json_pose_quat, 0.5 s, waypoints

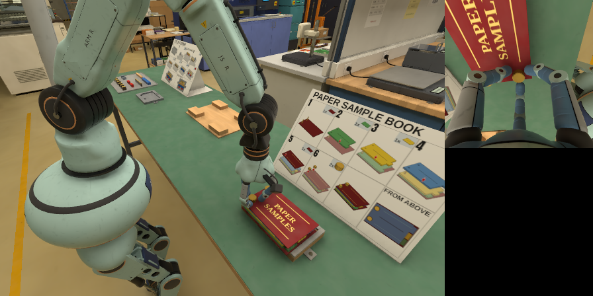R 326 -289 64, 1 0 -100, -83 56 -1, 28, tips 0 -23 146, 20 8 146, -18 14 146. Base. Camera 66 -624 527, 37 73 -58, 88 -47 -2
{"arm": {"position": [0.326, -0.289, 0.064], "rotation": [0.003, -0.471, 0.882, -0.003], "gripper": 0.028, "thumb": [0.000, -0.023, 0.146], "index": [0.020, 0.008, 0.146], "middle": [-0.018, 0.014, 0.146]}, "base": [0.000, 0.000, 0.000]}

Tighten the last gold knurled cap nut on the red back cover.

{"arm": {"position": [0.326, -0.289, 0.080], "gripper": 0.058, "thumb": [0.000, -0.042, 0.146], "index": [0.036, 0.021, 0.146], "middle": [-0.036, 0.021, 0.146]}}
